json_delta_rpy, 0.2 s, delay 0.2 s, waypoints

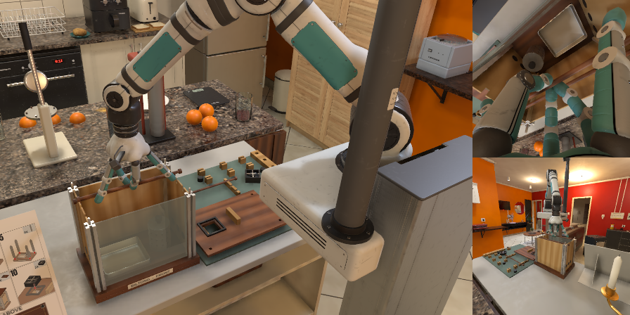R 477 393 275, 0 0 -100, 100 -1 0, 5, tips 0 -10 146, 95 -31 143, 6 9 147, -6 9 147, -100 -32 140. Base. Camera -428 679 935, 70 -47 -53, -53 -84 5

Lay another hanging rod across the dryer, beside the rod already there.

{"arm": {"position": {"x": -1.2, "y": 0.9, "z": -3.7}, "rotation": {"roll": 0.2, "pitch": 0.1, "yaw": 0.0}, "grip": 0.00, "thumb": {"thumb_x": 0.0, "thumb_y": 12.1, "thumb_z": -7.3}, "index": {"index_x": 4.6, "index_y": -2.1, "index_z": -3.0}, "middle": {"middle_x": -7.8, "middle_y": -10.2, "middle_z": -7.4}, "ring": {"ring_x": 8.0, "ring_y": -11.0, "ring_z": -7.6}, "little": {"little_x": 0.1, "little_y": 0.1, "little_z": 0.3}}, "base": {"forward": 0.0, "left": 0.3, "turn_left": 0.0}}
